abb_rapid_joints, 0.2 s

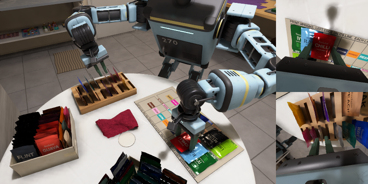R joints 126 48 -85 100 106 -98 -9, 499 -236 97, -24 11 -97, 85 -46 -26, 19. L joints 122 37 -90 87 79 -91 22, 602 234 25, 6 13 -99, -48 -87 -14, 63. Torso joints 254. Base. Camera 991 267 570, -64 -39 -66, -52 85 0
T_ROB_R: MoveAbsJ [126.3,48.2,-85.5,99.7,105.8,-97.7,-8.8], vmax, fine, tool0;
T_ROB_R: g_MoveTo 19.2;
T_ROB_L: MoveAbsJ [121.6,36.6,-89.8,87.5,79.1,-91.0,22.1], vmax, fine, tool0;
T_ROB_L: g_MoveTo 63.4;
Set_torso [254.3];
Set_base [0.0,0.0,0.0];

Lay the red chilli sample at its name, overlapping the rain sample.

T_ROB_R: MoveAbsJ [125.4,48.4,-85.7,100.5,105.0,-96.7,-8.5], vmax, fine, tool0;
T_ROB_R: g_MoveTo 6.2;
T_ROB_L: MoveAbsJ [121.3,36.7,-89.9,87.4,78.9,-90.7,22.1], vmax, fine, tool0;
T_ROB_L: g_MoveTo 78.4;
Set_base [0.1,0.1,0.0];
